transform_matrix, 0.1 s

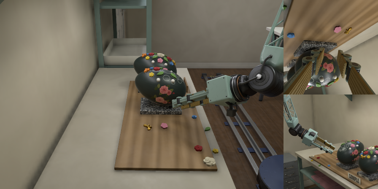R 840 358 980, 67 -53 -51, 74 55 40, 41. Base. Camera 965 1257 1446, 4 -90 -43, -100 -4 -1
matrix: -0.070 0.737 0.672 0.840 0.645 0.547 -0.534 0.358 -0.761 0.396 -0.513 0.980; gripper: 0.041
base: 0.000 0.000 0.000

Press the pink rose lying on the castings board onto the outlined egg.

matrix: -0.185 0.671 0.718 0.847 0.428 0.713 -0.555 0.382 -0.885 0.205 -0.419 0.948
